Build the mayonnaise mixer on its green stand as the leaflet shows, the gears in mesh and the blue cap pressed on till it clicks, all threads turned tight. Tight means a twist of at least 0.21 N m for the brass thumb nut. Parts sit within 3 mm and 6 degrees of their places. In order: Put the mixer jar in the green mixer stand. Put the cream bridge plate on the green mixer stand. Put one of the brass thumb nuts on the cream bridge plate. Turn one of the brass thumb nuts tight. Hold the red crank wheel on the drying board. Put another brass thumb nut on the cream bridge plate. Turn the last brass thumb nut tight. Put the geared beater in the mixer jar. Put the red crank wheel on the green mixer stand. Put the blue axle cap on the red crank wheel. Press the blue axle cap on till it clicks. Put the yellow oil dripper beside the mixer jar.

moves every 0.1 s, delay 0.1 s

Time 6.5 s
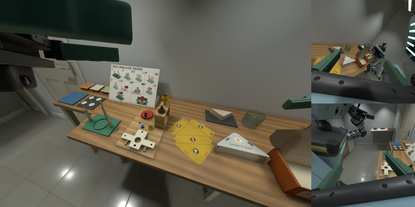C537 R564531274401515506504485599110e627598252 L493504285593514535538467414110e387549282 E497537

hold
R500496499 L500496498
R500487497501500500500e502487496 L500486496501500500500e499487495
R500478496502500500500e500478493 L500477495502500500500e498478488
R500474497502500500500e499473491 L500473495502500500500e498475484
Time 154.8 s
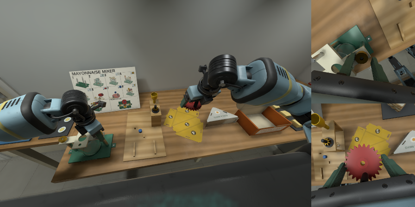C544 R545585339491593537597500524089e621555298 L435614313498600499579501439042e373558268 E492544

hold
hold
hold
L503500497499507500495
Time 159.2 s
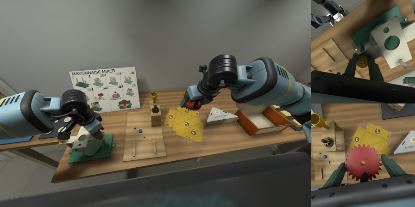C544 R545585339491593537597500524089e621555298 L435614314498600501419498559028e373553269 E492544

hold
hold
hold
L500500500500498500500
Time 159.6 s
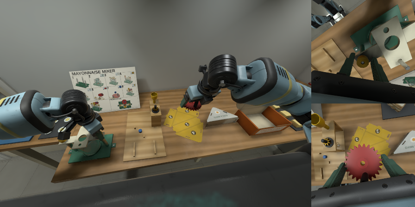C544 R545585339491593537597500524089e621555298 L435614314498600501419498559042e373553269 E492544

L501500498499480499500
L503501497499458499500
L502501497500447500500
L501500499501445501500
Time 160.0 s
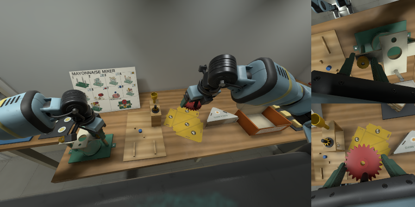C544 R545585339491593537597500524089e621555298 L435614313499600499400499501042e373555269 E492544

L500500500501445501500e500500500
L500500500501444500500
L500500500501444500500
L500500500500444500500
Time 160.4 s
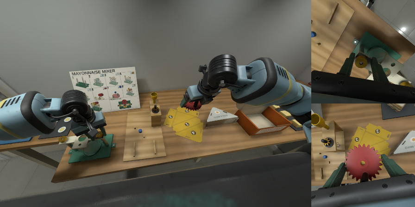C544 R545585339491593537597500524089e621555298 L435615313498600500425499434042e373556268 E492544

L500500500501444500500
L500500500501448501500
L499500500500465501500e500499501
L499500499500486500500
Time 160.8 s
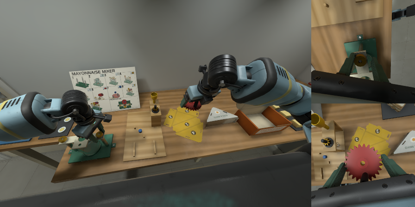C544 R545585339491593537597500524089e621555298 L435614313498600499486499401042e373557268 E492544

hold
L500500499500501500483
hold
hold
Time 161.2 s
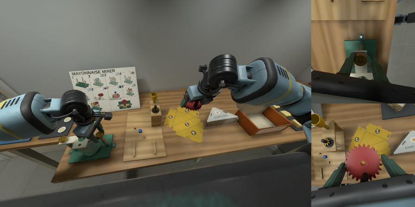C544 R545585339491593537597500524089e621555298 L435614314498600501488501401031e373556268 E492544

L501500494
L501500493499503500500
L501500493498521500500
L501500493497543500500
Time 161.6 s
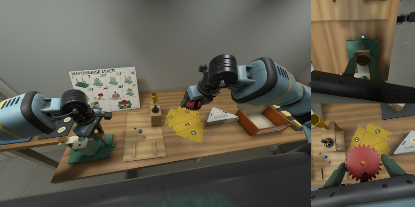C544 R545585339491593536597500524089e621555298 L435614314498600501476501403029e373556268 E492544

L501500493497555500506
L501500492497557500500
L500501493498557500500e499495500
L499501494498557500500e499494500
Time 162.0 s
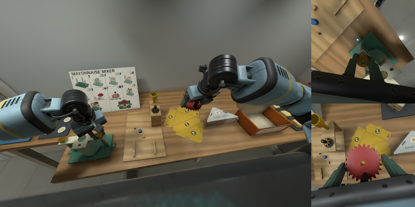C544 R545585339491593537597500525089e621555298 L436614314499600501413500451028e373555268 E492544

L498501496498557501500
L498500497498556501506
L499500498498557500500
L500500498499555500500
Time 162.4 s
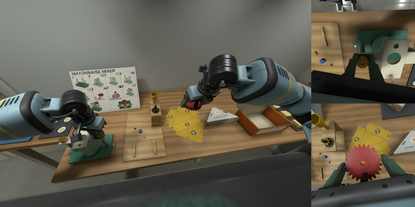C544 R545585339491593537597500524089e621555298 L435614313499600500405499532028e373554268 E492544

L502500498499536500500
L503500497499515500500
L503500497
hold
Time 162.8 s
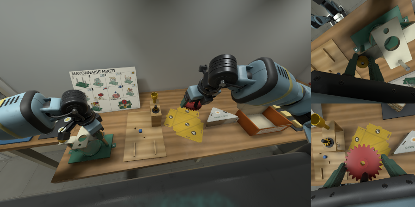C544 R545585339491593537597500524089e621555298 L435614313498600500420498559028e373554268 E492544

L501500499500500500500
hold
hold
hold
L500500500500500500500
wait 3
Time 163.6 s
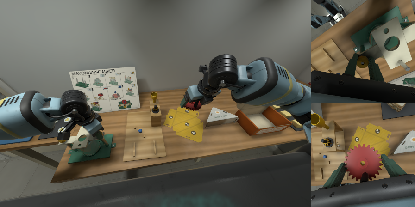C544 R545585339491593537597500524089e621555298 L435614313498600500419498559028e373554268 E492544

hold
L500500500500500500514
hold
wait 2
L501500499500489499500
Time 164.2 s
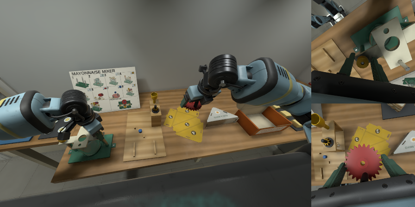C544 R545585339491593537597500524089e621555298 L435614313498600500419498559042e373554268 E492544

L503500498500468499500
L503500498500451500500
L501500499500445501500
L500500499501444501500
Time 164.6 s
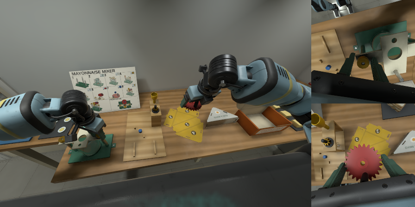C544 R545585339491593537597500524089e621555298 L435614313498600499400498499042e373556269 E492544

L500500500501445500500e500501499
L500500500501445500500
L500500500501445500500
L500501500501444500500
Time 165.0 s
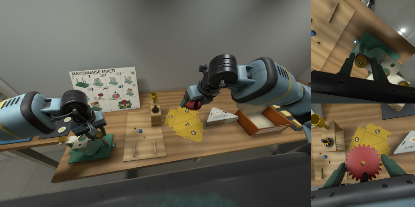C544 R545585339491593537597500524089e621555298 L435614313498600500426498433042e373557268 E492544

L500500500501444500500e500501500
L500500500500457500500
L499500499500479500500
hold
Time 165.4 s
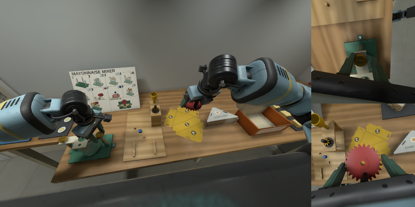C544 R545585339491593537597500524089e621555298 L435614313499600500487499401042e373557268 E492544

hold
L500500499499500501483
hold
L500500497499501500500
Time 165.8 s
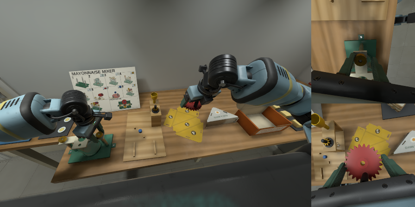C544 R545585339491593537597500524089e621555298 L435614314498600500489500401032e374557268 E492544

hold
L500500493499513500500
L500500493498535500500
L501500493497551500506
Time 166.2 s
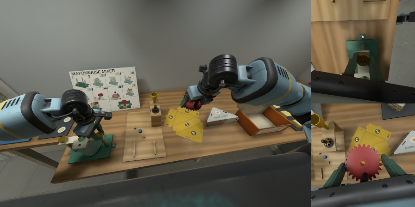C544 R545585339491593536597500524089e621555298 L435614314498600501475501403029e373557268 E492544

L501500492497557500500
L501501492498557500500
L499501493498556501500e499495500
L498501495498557501506e500494501
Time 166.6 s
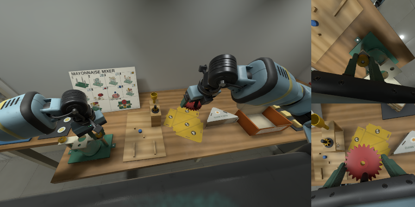C544 R545585339491593537597500525089e621555298 L436614314499600501412500453028e373556268 E492544

L498501497498557501500e500495501
L499501499498549501500
L500500501499533500500
L502500501500523500500
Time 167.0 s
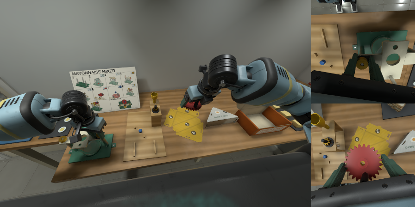C544 R545585339491593537597500524089e621555298 L435615313498600499403498525028e373555269 E492544

L502500500500520500500
L500500500500500500500
hold
hold
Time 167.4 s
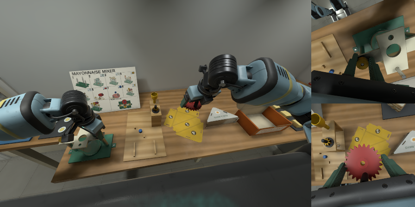C544 R545585339491593537597500524089e621555298 L435615313498600499407498536028e373555268 E492544

hold
hold
L501500500500500500513
hold
hold
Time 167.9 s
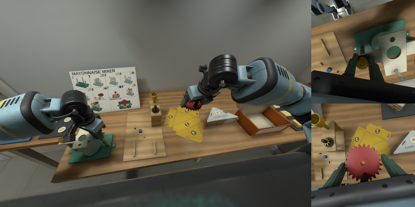C544 R545585339491593537597500524089e621555298 L435615313498600499406498535041e373555268 E492544

hold
hold
L500500500500491500500
L500500500501477500500
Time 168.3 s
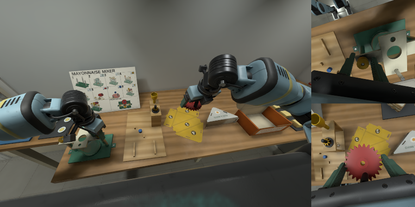C544 R545585339491593537597500524089e621555298 L435615313498600499403498526041e373555268 E492544

L500500500501468500500
L500500500501466500500
L500500500500475500500
L500500500500489500500
